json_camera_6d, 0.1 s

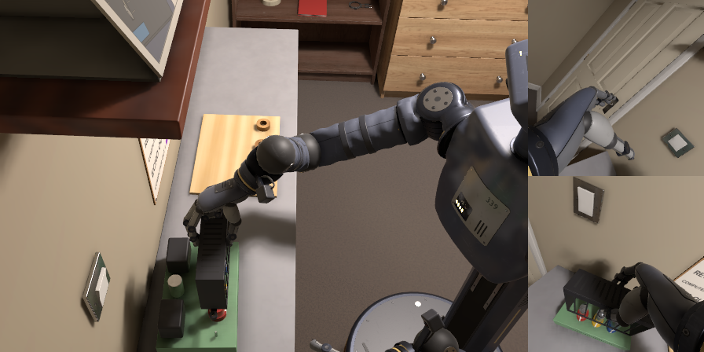R -103 126 1083, -11 86 50, -99 -9 -7, 48, tips 15 15 124, 24 77 125, 5 77 125, -10 43 56, -22 42 51. L 74 316 843, -98 -14 15, 20 -64 74, 96, tips 15 12 123, 21 -106 124, 4 -106 125, -13 -107 122, -28 -104 102. Camera 1156, 0 -66 -75
{"right": {"position": [-0.103, 0.126, 1.083], "rotation": [0.016, 0.501, -0.865, -0.994, -0.088, -0.069], "gripper": 0.048, "thumb": [0.015, 0.015, 0.124], "index": [0.024, 0.077, 0.125], "middle": [0.005, 0.077, 0.125], "ring": [-0.010, 0.043, 0.056], "little": [-0.022, 0.042, 0.051]}, "left": {"position": [0.074, 0.316, 0.843], "rotation": [0.009, -0.754, -0.657, 0.203, -0.642, 0.739], "gripper": 0.096, "thumb": [0.015, 0.012, 0.123], "index": [0.021, -0.106, 0.124], "middle": [0.004, -0.106, 0.125], "ring": [-0.013, -0.107, 0.122], "little": [-0.028, -0.104, 0.102]}}

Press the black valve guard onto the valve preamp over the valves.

{"right": {"position": [-0.102, 0.148, 1.108], "rotation": [0.016, 0.501, -0.865, -0.994, -0.088, -0.069], "gripper": 0.033, "thumb": [0.021, 0.065, 0.104], "index": [0.021, 0.051, 0.118], "middle": [0.005, 0.053, 0.117], "ring": [-0.011, 0.043, 0.056], "little": [-0.021, 0.041, 0.051]}, "left": {"position": [0.075, 0.316, 0.843], "rotation": [0.010, -0.754, -0.657, 0.203, -0.642, 0.740], "gripper": 0.096, "thumb": [0.015, 0.012, 0.123], "index": [0.021, -0.106, 0.124], "middle": [0.004, -0.106, 0.125], "ring": [-0.013, -0.107, 0.122], "little": [-0.028, -0.104, 0.102]}}
